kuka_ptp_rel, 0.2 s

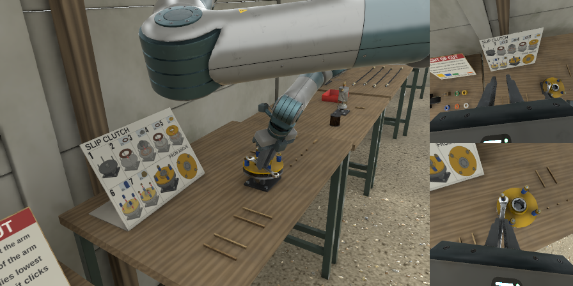R joints 67 11 -103 101 -141 94 123, 579 -21 121, 43 -22 -88, -46 -89 0, 13. L joints 82 47 -64 113 -114 98 60, 674 265 466, 48 1 -88, 2 -100 0, 28. Torso joints 929. Base. Camera 97 856 628, 57 -73 -39, -80 -60 -5

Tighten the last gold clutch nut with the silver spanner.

R: PTP_REL {A1 0.17, A2 0.15, A3 0.15, A4 -0.84, A5 0.10, A6 -0.70, A7 -0.77}
R: GRIP(0.0)
